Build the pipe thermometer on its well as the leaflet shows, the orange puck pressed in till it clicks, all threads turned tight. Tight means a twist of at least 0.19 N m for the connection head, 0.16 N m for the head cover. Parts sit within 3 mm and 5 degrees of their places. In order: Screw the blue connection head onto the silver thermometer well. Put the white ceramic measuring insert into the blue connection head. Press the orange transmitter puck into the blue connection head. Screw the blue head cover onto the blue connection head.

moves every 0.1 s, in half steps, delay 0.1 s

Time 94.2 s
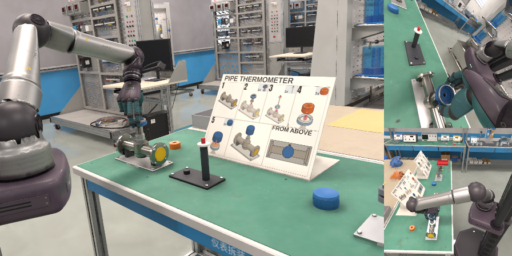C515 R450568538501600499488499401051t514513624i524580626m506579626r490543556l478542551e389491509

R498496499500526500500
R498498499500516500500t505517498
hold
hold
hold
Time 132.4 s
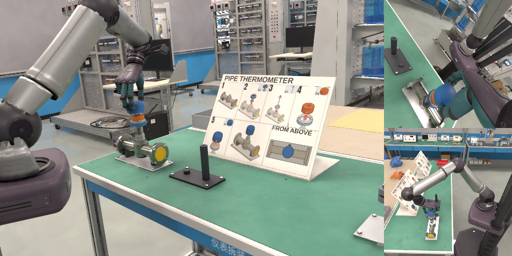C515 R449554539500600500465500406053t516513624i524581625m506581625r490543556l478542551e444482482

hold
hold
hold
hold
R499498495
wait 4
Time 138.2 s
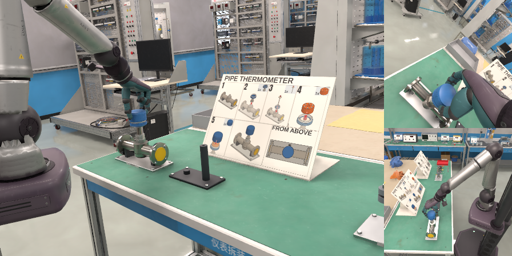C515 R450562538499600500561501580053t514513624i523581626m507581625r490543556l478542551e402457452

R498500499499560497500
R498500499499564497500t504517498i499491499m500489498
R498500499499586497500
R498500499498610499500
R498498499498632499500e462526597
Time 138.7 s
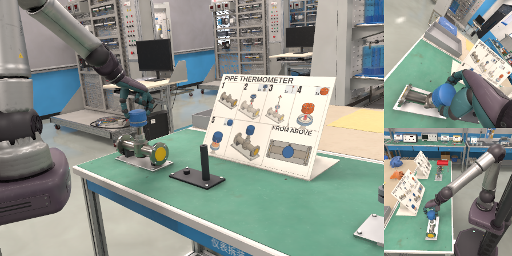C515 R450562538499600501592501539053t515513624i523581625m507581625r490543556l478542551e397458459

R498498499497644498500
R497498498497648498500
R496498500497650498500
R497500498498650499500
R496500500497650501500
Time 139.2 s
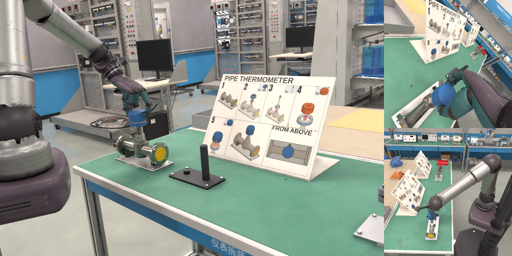C515 R450562538500600501582501443053t516513624i523581625m507581625r490543556l478542551e392467482

R496500500497650501500t501518498m500490498
R496498500497650501500
R496498500499650502500
R497498498499646502500
R498498499498608503500
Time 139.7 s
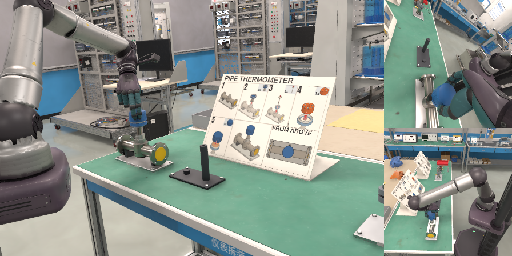C515 R450562539501600501493501400053t517513625i523581625m507581625r490543556l478542551e399479500

R498498499498564503500t499518497
hold
R497498498
hold
hold
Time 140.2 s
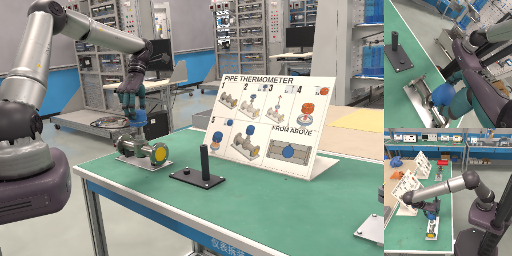C515 R450562539500600500465500406053t517513624i523581625m507581625r490543556l478542551e403482502

Rt499510499i499495500m500495499
Rt500501500i500499500m500499500
Rt500498500i500502500m500502500
R497498498500494500500t500496500i500504500m500504500
R497498498500474500500t499491500i500509500m500509500r500499502l500499501
R499498497500448500500t498491500i500509500r500499504l500498504
R500498496500412500500t498494500i500505500l501498506
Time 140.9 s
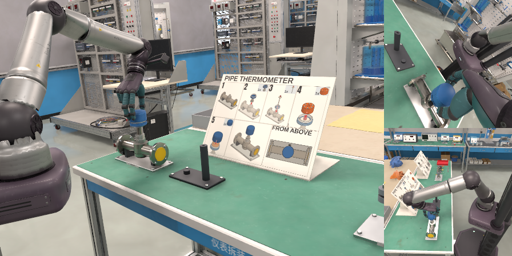C515 R449562539500600500475500403070t516505625i524590626m507589626r490542557l478541552e401481502

R499496497501382498500r500499506l501499503
R499496497501362498500t499500500l500500502
R498496499500352500500r500500504l500500502
R499498497498348499500t500501500r500500502
R498498499498346499500r500500502
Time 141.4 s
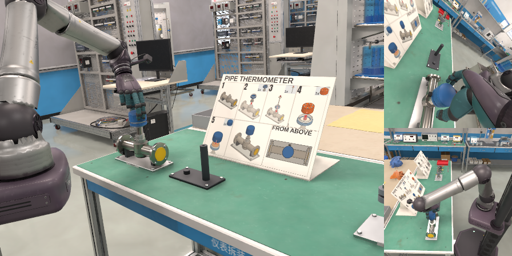C515 R450562539499600500559501420073t515503625i524591626m507591626r490541564l478540557e393471489

R497498498501346498500l501500502
R497498498501346498500
R497498498501346498500r500499501
R497498498501350498500l500499501
R497498498501368498500
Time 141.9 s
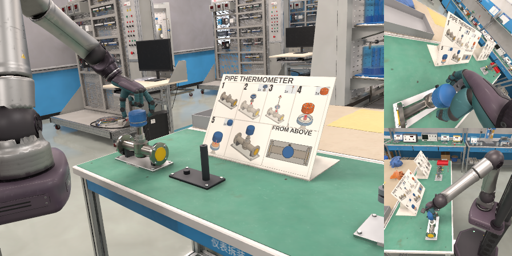C515 R450562539499600499599501511072t515503624i524591626m507591626r490540566l479540559e394460466

R497498498501388498500
R497498498503404499500
R499498497503416499500
R500496496503426499500
R502496497503434499500
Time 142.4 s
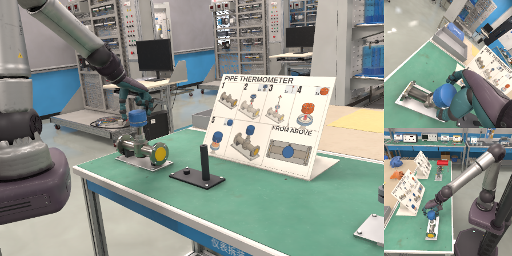C515 R449562539499600499570501572072t515503624i524591626m507591626r490540566l478539560e400457454

R502496497503440499500
R504496498503442499500
R502498497501440498500
R501498498500434500500
R500498500500430500500
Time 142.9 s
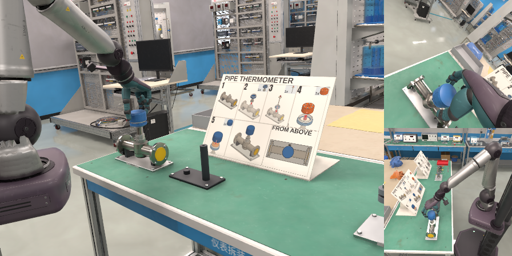C515 R449562538500600499535501594072t515503624i524591626m507591626r490540566l478539560e407457451

R500496500502428501500
R500496500503420502500
R500496500503400502500e576520513
R500496500503376502500
R501498498502358501500
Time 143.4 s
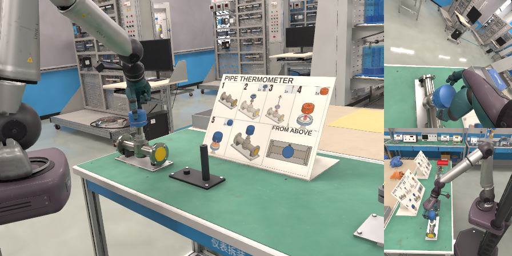C515 R449562539500600499475501597072t515503624i524591626m507591626r490540566l478539560e421460452

R500498496502350501500
R501500494502348501500
R501500494500348500500
R501500494500348500500
R500502496498348499500
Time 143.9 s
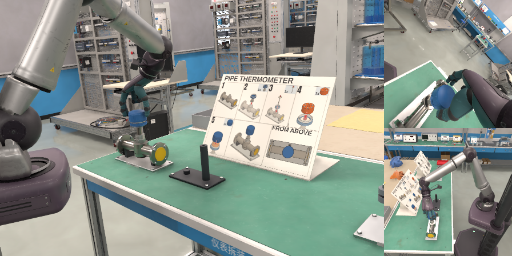C515 R449561539500600501404500529072t515503624i524591626m507591626r490540566l478539560e442472463

R502502497498348499500e543570594
R502502497497348498500t500504500i500496500m500496500
R502500497497348498500
R499500497497354498500i500496500
R499500497497372498500t500505500i500499500m500498500
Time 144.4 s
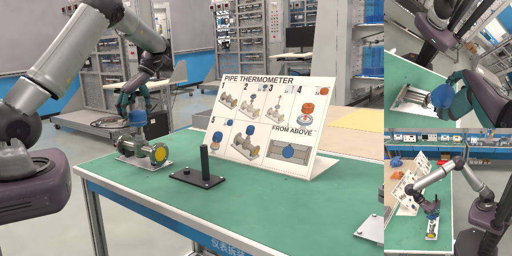C515 R449561539499600501427500432065t515507624i524587626m507587626r490540566l478539560e447483478

R498500499497398498500t500505500i500495500m500494500
R501498498498434496500t500501500i500500499m500499500
Rt500506500i500496500m500496499r500500499l501500499
Rt500513499i500494500m499494499r500500497l501500497
R497500498499508497500t501518498i499490500m499491498
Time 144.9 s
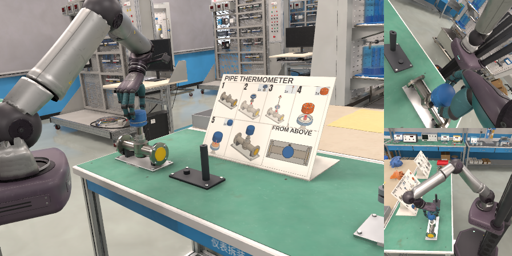C515 R450561539500600500465500406055t515512625i524583625m507582625r490540565l479539559e445484483

R498500496500552500500r500500497
R498500496500598500500t501518497i499491499m500491498r500500497l501501497
R498500496500630500500m500491499
R498498496500646500500m500492499r500500497e508470441
R498498496500652500500r500500497l500500498
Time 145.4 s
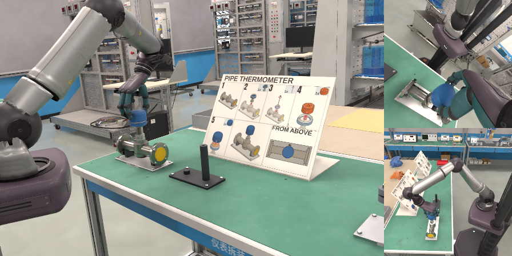C515 R450562539501600500418500442053t515512624i524580625m506580625r490540561l479540555e448482477

R498498499500654500500l500500498
R498498499502654501500
R497498498502654501500i500494500m500494499r500501498l500501498
R498498496502654501500
R498498496502656501500
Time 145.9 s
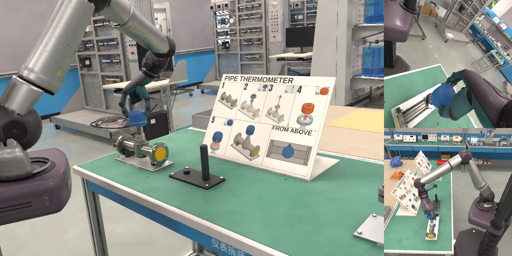C515 R450562539501600500409501541053t514512624i524580625m506579625r490540557l479541552e440470461

R498498496502656501500i499494499r499501499l500501499
R498498496502652501500
R498498496500640500500
R498498496501628498500t505519498r500502500
R498498496501614498500
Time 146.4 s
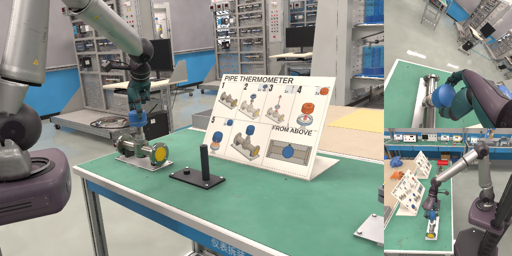C515 R450562539500600499485501599053t513512624i524580625m506580625r490541556l478542551e419460451

R497498498501594498500t506520498r500502499
R497498498503576499500
R494498499501564498500
R494498499501560498500
R494498499501560498500
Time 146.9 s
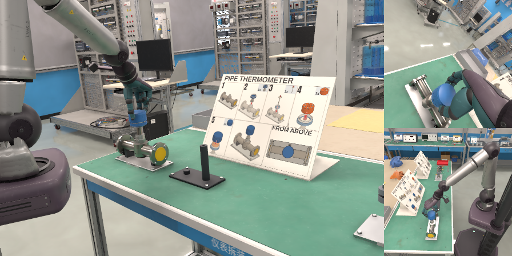C515 R450562538500600499539501592053t514513624i524581625m506581625r490543556l478542551e407457451

R496498500502560501500
R496498500502560501500t504517498i499491500m501491499
R496498500501560498500
R496498500501560498500
R496498502499566497500
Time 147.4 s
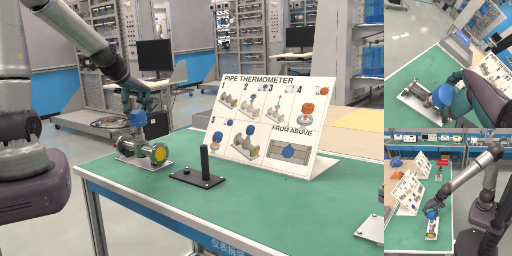C515 R450562538499600500572501569053t514514624i523582626m506582625r490543556l478542551e400457454

R497498501501586498500e467508550
R497498501499610497500
R497498501501630498500
R497498501499644497500
R497498501501650498500
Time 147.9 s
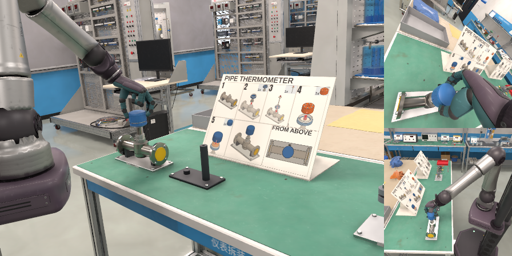C515 R450562538499600500600501503053t515514625i524581626m506581625r490543556l478542551e393460467

R497498501498652499500
R497498501500652500500
R497500501500652500500
R497500501500652500500
R498500499499654502500
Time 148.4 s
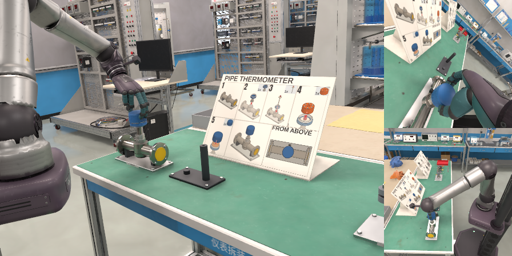C515 R449562538500600501553500415053t516514625i524581626m507581625r490543556l478542551e392472491

R500498500499654502500
R500498500499648502500
R500498500499610502500
R499498497499564502500
R499498497
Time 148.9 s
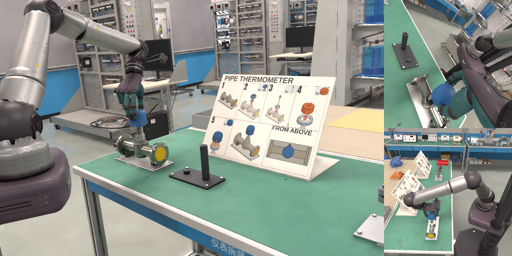C515 R450562539500600500470500405053t516513625i524581626m507581625r490543556l478542551e402482502

R499498497500510500500
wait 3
Rt500510499i499495499m500495499
Rt500501500i500499500m500499500
Rt500498500i500502500m500502500
R499498497500496500500t500496500i500504500m500504500
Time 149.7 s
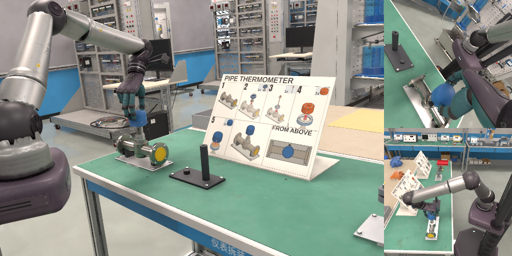C515 R450562539500600500466500406055t516512625i524582626m506581625r490543556l478542551e402482503

R499498497500476500500t500491500i500509500m500509500r500499502l500499501
R499500497500450500500t500491500m500509500r500498504l500499504
R497498498500412500500t499494500i500505500m500506500r500497505l501498506
R497498498500382500500i500501500r500499506l500500504
R497496498500362500500l500500502
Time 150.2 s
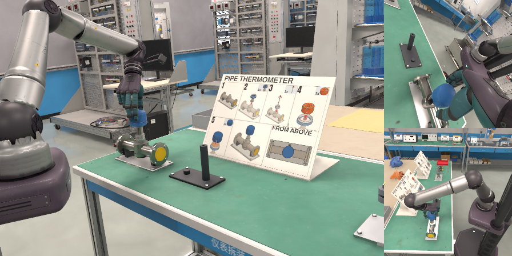C515 R450562539500600500504500400073t516503625i524591626m507591625r490540561l478540556e398479499

R498498496500352500500r500500504l500500502
R499498497500348500500r500500502
R498498499501346498500t500501500r500500502
R498496499501346498500r500500502l500500501
R496498500501346498500l500500501
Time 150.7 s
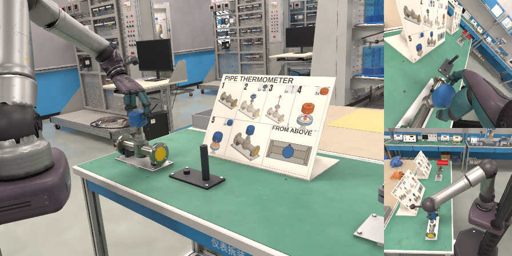C515 R450562539499600500587501451073t515503625i524591626m507591625r490541565l478540558e391466480

R497498498501348498500
R494498499500350500500
R495498497501368498500l501499501
R495498497503388499500
R498498496503404499500
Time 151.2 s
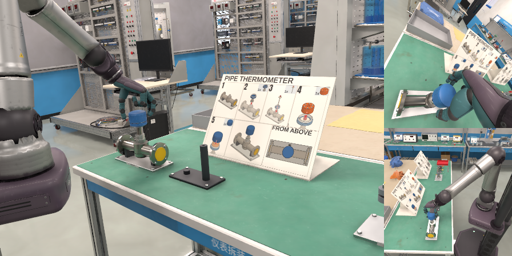C515 R449562539499600499590501544073t515503625i524591626m507591625r490541566l479539559e396458459

R499498497503416499500
R501496498503426499500
R502496497503434499500
R504496498503440499500
R504496498501442498500
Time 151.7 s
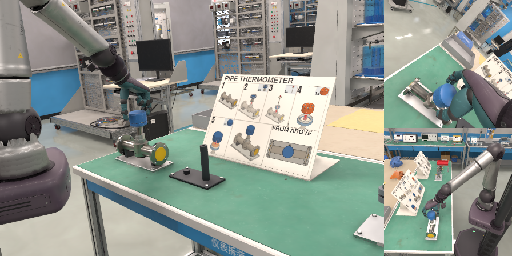C515 R449562538499600499556501583073t515503625i524591626m507591625r490540566l479539559e403457453

R501498498501440498500
R501498498500434500500
R500498500502430501500
R500496500502426501500e553510497
R500496500503418502500
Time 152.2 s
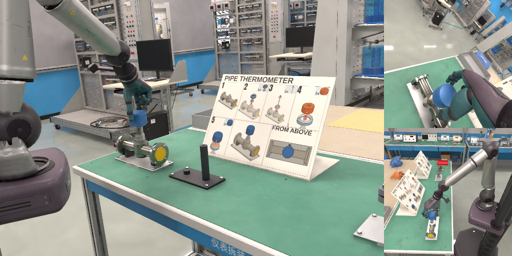C515 R449562538500600498516502599073t515503625i524591626m507591625r490541566l479539559e412458450

R498496499503396502500
R500496500503374502500
R501498498502356501500
R502498497502350501500
R501500494502348501500e610564562
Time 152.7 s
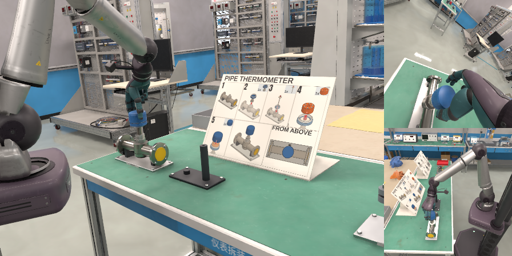C515 R449562539500600500437500578073t515503625i524591626m507591625r490541566l479539559e431464455

R501500494500348500500
R501500494500348500500
R500502496498348499500
R503502495498348499500
R502502497497348498500t500504500i500497500m500496500
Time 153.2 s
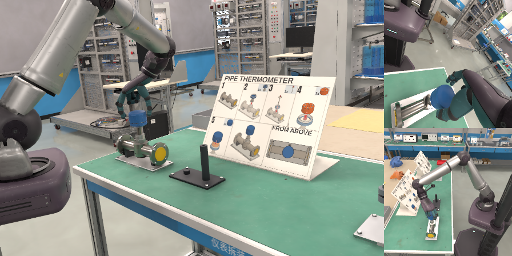C515 R449562539500600502401500485073t515503625i524591626m507591625r490541566l479539559e447478470

R502500497497348498500
R499500497497354498500i500497500m500496500e486534573
R499498497497374498500i500500499m500499500
R498498499497402498500t499500500m500499500
R500498500498438496500t499510500i500489500m500490500
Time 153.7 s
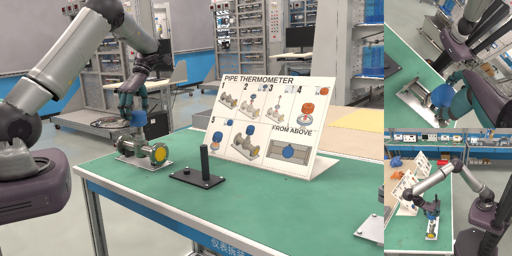C515 R449562539499600501453500412066t515507625i524588625m507587625r490541566l479539559e446484482

Rt500505500i500497501m500497500r500500499
R499500497t500499500r500499500
R499500497499498497500t500500499i500499500m500498500
Rt500508499i499494499m500494499r500500498l500500499
R499498497500502500500t501516498i499490499m500490498r500500497l501500497
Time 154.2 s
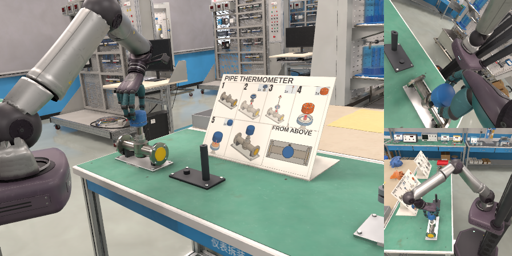C515 R450562539500600500465500406055t515511624i524582626m506581626r490540566l479539559e445484483

Rt501517498i499491499m500491498
R499498497t501518498i499490499m500489498r500500497
Rr500500497l501500497
R499498497500502500500
R499498497500532500500r500500497
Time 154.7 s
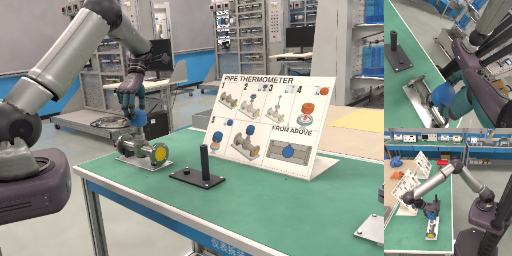C515 R450562539500600500464500407053t515513624i524581625m506580625r490540561l480539555e445484483

R499498497500574500500r500500497l500500498
R499498497500612500500
R499498497500632500500
R499498497500640500500t502518498r500501498l500501499
R499498497500642500500
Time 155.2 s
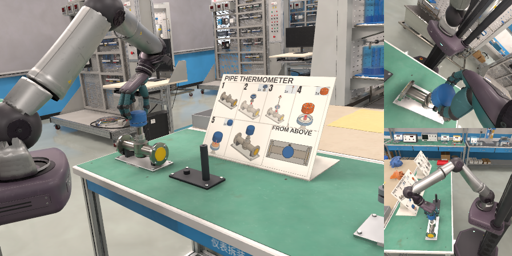C515 R450562539500600500414500449053t514512624i524580625m507579625r491540558l479539553e448482476

R498498496500644500500
R498498496502644501500r499501499l500501499e458436418
R498498496502644501500
R498498496502644501500
R498498496502644501500t504519497m499492498r500502499l500501499
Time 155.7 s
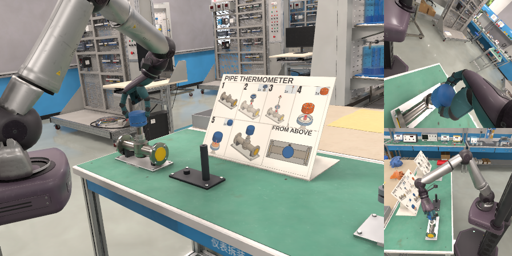C515 R450562539501600500410501543053t514511624i523579625m507579625r490541557l478541551e440470461

R498498496502644501500
R498498496500644500500
R496498495500644500500
R496498495501630498500
R496498495503608499500
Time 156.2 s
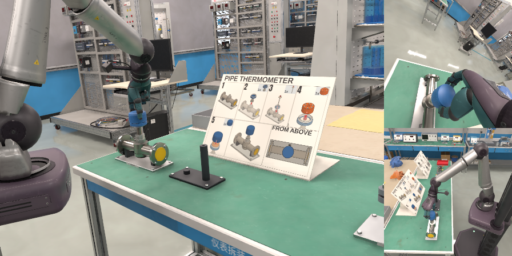C515 R450562539500600499485501599053t514511624i523579625m505579625r490543556l478542551e419460451

R496498495501590498500
R495498497501578498500
R493498496501570498500
R492498498501564498500
R492498498501560498500
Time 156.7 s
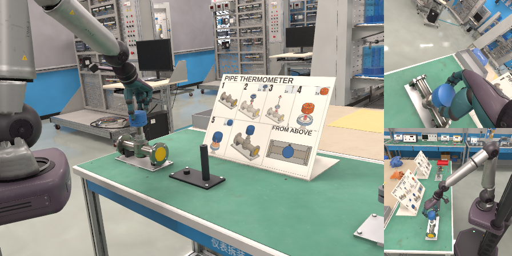C515 R450562538500600499540501592052t514512624i523580625m505579625r490543556l478542551e407457451

R494498499500558500500
R494498499500558500500
R494498499500564500500
R494498499499572497500
R496498500499578497500
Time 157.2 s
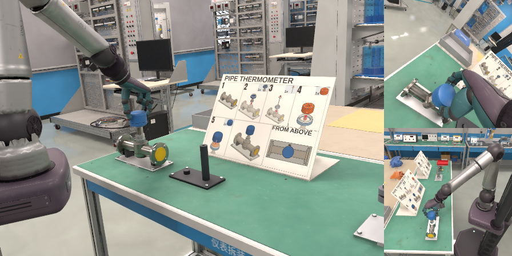C515 R450562538499600500574501567052t513513624i523581625m505580625r490543556l478542551e399457455

R496498500499590497500
R496498500499608497500e461518572
R496498500499626497500
R495498501499636497500
R496498502499640497500
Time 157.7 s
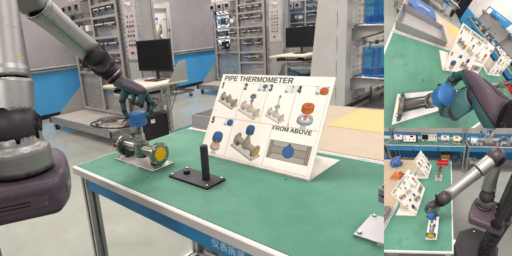C515 R450562538499600500600501499052t514513624i523581625m505580625r490543556l478542551e392461468

R497498501498642499500
R497498501500642500500
R497498501500644500500
R497498501499644502500
R497498501499642502500
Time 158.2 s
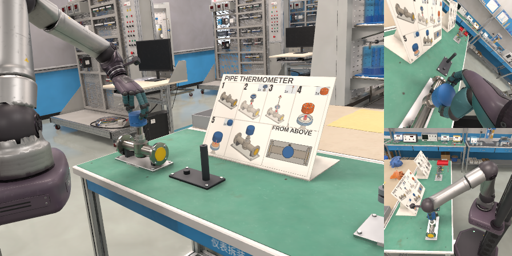C515 R450562538501600501555500416052t514513624i523581625m505580625r490543556l478542551e391472491

R497498501499640502500
R498498499499636502500
R498498499499624502500
R498496499499604502500
R498496499499576502500
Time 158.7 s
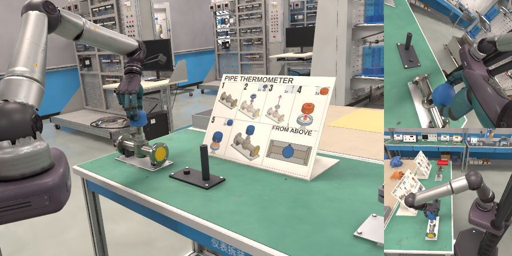C515 R449562539501600500469500405052t515513624i523581625m506580625r490543556l478542551e400483503

R499496497499546502500
hold
hold
hold
hold
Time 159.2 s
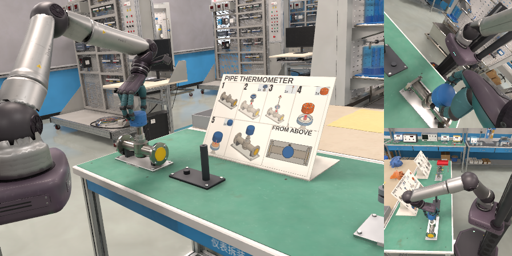C515 R450562539500600499451499413052t514513624i524580625m506580625r490543556l478542551e403484504

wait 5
R497496498501514498500
R497496498501526498500
R498496496500526500500
Rt505518498i498490499m500490498
hold
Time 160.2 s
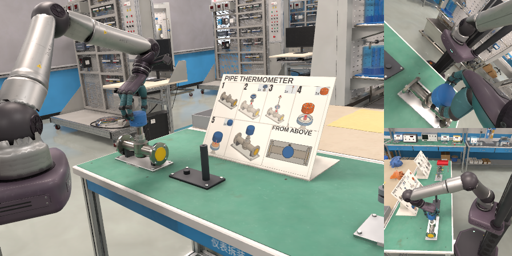C515 R450562539500600499442500418052t513513624i524580625m506580625r490543556l478542551e404484504

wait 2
R498496499t505514499i499494500m500493499
Rt502505500i500498500m500498500
Rt500499500i500501500m500501500
Rt500497500i500503500m500503500
Rt500495500i499505500m500505500
Rt501484500i499517500m500517500r500500503l500499504
Rt501484500i499517500m500517500r500499504l500499503
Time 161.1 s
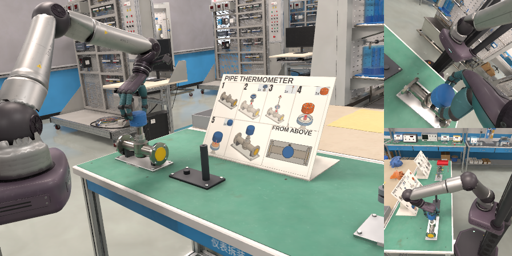C515 R449562539500600499441499419066t514505624i524587626m506586626r490543556l478541551e404484504

Rt501488500i500512499r500498507l501498506
Rt501496500r500499504l500499503
Rt501500500r500501504
Rr500500502l500500502
Rr500500502
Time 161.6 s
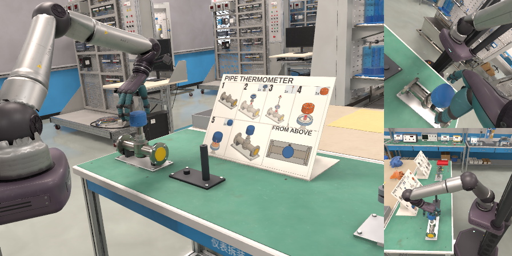C515 R449562539500600499441499419090t515494624i524599625m506599626r490541564l478540557e404484504

R499494497
R499480497r500499501l501500502
R498460496r500499501
R497436493r500499501
R494420487
R484416469
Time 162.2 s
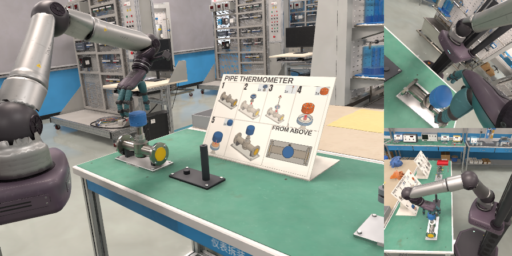C515 R449556538500600499441499419090t515494624i524599625m506599626r490540565l479540559e404481502

R475422449
R469434439
R467448438
R473462448
R478474459
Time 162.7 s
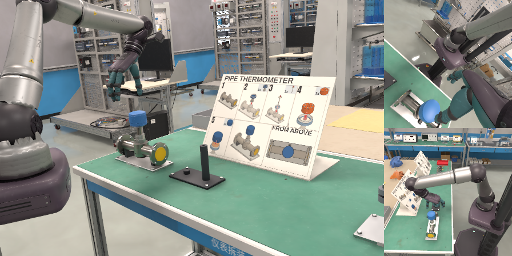C515 R444542529500600500441500419090t515494624i524599625m506599626r490540566l479540559e399472490

R488484474
hold
R497496493
hold
hold
